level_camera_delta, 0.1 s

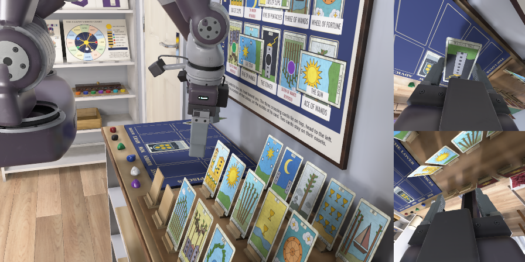R 7 281 734, -7 99 14, -1 14 -99, 76. L 32 367 1142, 9 99 -14, 67 -16 -73, 70. Base. Camera 481, 1 34 94, 100 -2 0

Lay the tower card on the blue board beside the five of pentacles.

R494512448487469501500 L512525533513534505498 B500500500
